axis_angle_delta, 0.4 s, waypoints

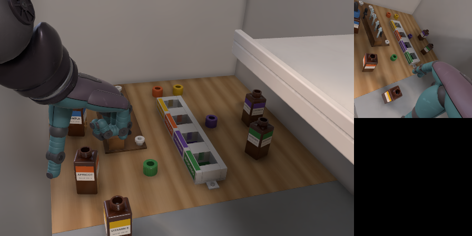R 185 -397 226, 0 0 -100, 100 0 0, 96, tips 15 -12 123, 24 105 124, 6 106 125, -10 40 66, -22 39 60. Base. Camera -84 -709 534, 71 46 -53, 57 -82 7

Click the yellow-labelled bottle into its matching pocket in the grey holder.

position: 0.0 0.0 -8.1; thumb: 0.0 0.0 0.0; index: 0.0 0.0 0.0; middle: -0.1 0.0 0.0; ring: 0.0 0.0 0.0; little: 0.0 0.0 0.0
base: 0.0 0.0 0.0
